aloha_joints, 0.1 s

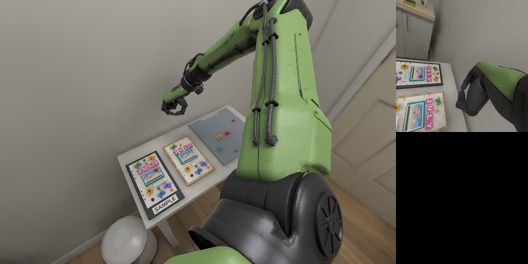R joints -44 122 88 31 97, 501 -405 189, -4 7 -100, 81 59 1, 1, tips 18 34 107, 19 57 107, 7 44 66, -10 42 59. Torso joints 719. Base. Head -51 48. Camera 99 -62 665, 42 -52 -75, -78 -63 0
[-0.765, 2.121, 1.538, 0.536, 1.698, 0.01, 0.018, 0.034, 0.107, 0.019, 0.057, 0.107, 0.007, 0.044, 0.066, -0.010, 0.042, 0.059, 0.719, 0.000, 0.000, 0.000, -0.893, 0.841]

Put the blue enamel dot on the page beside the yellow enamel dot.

[-0.771, 2.120, 1.541, 0.527, 1.695, 0.00, 0.018, 0.037, 0.106, 0.019, 0.055, 0.106, 0.007, 0.045, 0.065, -0.010, 0.042, 0.059, 0.692, 0.000, 0.000, 0.000, -0.891, 0.841]
